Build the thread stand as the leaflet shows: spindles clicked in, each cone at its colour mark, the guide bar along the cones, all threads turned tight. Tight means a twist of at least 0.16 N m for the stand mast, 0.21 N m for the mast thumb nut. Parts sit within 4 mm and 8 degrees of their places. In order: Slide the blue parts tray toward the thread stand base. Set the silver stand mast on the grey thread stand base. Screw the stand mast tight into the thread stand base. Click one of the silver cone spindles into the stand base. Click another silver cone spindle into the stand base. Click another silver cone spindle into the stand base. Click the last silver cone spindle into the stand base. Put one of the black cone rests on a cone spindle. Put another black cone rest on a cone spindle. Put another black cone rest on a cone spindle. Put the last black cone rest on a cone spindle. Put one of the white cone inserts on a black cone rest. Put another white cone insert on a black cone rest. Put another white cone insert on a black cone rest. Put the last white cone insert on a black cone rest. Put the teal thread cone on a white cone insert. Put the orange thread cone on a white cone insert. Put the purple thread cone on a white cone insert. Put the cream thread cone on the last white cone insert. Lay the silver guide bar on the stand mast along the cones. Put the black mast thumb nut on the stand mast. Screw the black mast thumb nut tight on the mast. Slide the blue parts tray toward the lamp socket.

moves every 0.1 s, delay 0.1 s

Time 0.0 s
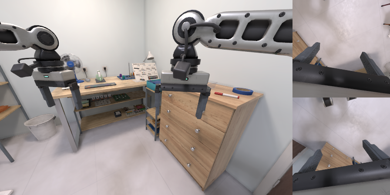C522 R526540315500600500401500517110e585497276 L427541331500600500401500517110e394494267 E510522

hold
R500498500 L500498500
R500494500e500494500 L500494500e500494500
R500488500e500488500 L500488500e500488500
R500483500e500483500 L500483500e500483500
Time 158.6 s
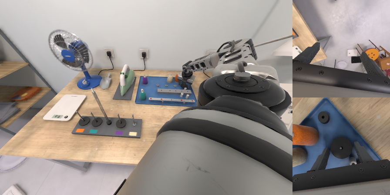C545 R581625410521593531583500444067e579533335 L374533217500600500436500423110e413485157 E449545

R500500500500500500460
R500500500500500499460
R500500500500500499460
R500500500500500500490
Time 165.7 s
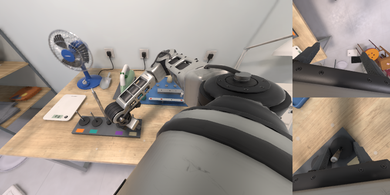C545 R485623321521593531583500444064e525545347 L374533217500600500436500423110e413485157 E449545

R523472515497492502500
R532471520496490502497
R537474523495488502500
R539478525495487502496
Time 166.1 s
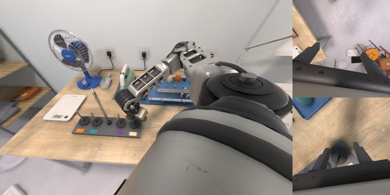C545 R495611328515595529589500454061e545537349 L374533217500600500436500423110e413486157 E449545

R542484526495486502500
R544491527495486501495
R545498528495486501500
R545502528494485501494
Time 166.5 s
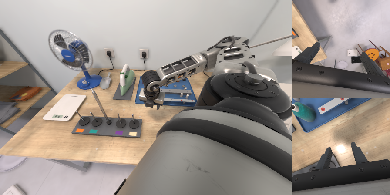C545 R513604339506597523596500473052e578531335 L374533217500600500436500423110e413486157 E449545

R546503528494485500500e539499456
R546503528495485500494e529499463
R545504528495485500500e520498471
R546504528494486499495e513498480
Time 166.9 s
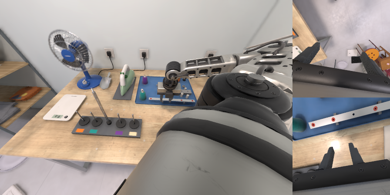C545 R533605351501599515600500495040e597530317 L374533217500600500436500423110e413486157 E449545

R546505528494486499500e508499487
R545507528495487499500e504499493
R545510527496488499500e501500498
R545512527496489499497e498501503
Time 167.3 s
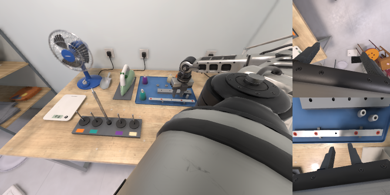C545 R553608363499600506599500515035e601530310 L374533217500600500436500423110e413486157 E449545

R543515526497491499500e495502508
R539517524498493499500e492504513
R530515519499495499500e493504511
R521511514499496499500
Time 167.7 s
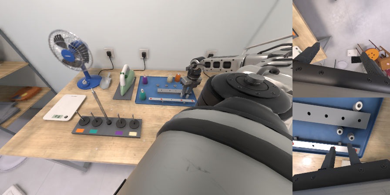C545 R572614375499600501596500528032e599530313 L374533217500600500436500423110e413486157 E449545

R511505507
R503501502
hold
hold
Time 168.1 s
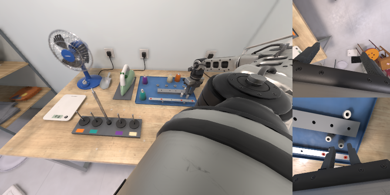C545 R578617378500600500595500532032e597531316 L374533217500600500436500423110e413486157 E449545

R500508500
R500515500
R499516500
R499514500
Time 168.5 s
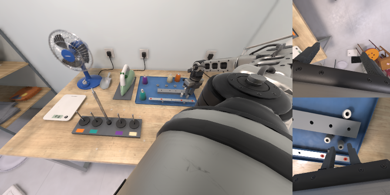C545 R578620378500600500595500532032e596531317 L374533217500600500436500423110e413486157 E449545

R500509500
hold
hold
R500499500500500500468
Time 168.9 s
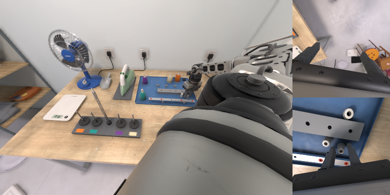C545 R578624378500600500595500532032e595532319 L374533217500600500436500423110e413486157 E449545

hold
hold
hold
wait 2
R497490498
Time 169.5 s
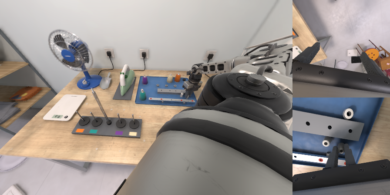C545 R578624378500600500595500532017e595532319 L374533217500600500436500423110e413486157 E449545

R493480495
R482477488500501500500e509498487
R469479481e509498487
R461480476500502500500e506497491
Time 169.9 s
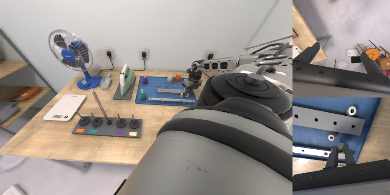C545 R574617376500600500595500531017e598531315 L374533217500600500436500423110e413486157 E449545

R458480474e504497494
R457481473499502500500e502498498
R456482473499502500500e500499502
R456483473499502500500e496500507
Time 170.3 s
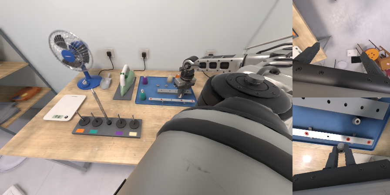C545 R556609365501600500596499529017e599530312 L374533217500600500436500423110e413486157 E449545

R455484473500502500500e494501511
R455484473500502501500
R456485472499502501500
R456485472499502500500
